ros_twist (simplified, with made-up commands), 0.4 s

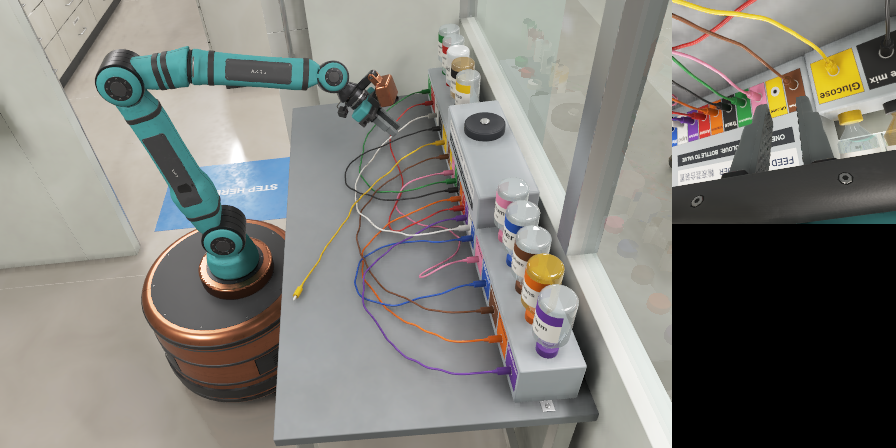R 633 55 136, 72 -12 -68, 17 98 0, 22. Camera 733 -1285 1031, -16 72 -68, 99 12 -11

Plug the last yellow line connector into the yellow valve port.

twist: {linear: {x: -0.136, y: -0.246, z: 0.013}, angular: {x: 0.00, y: -0.01, z: -0.86}}
gripper: {position: 0.022}
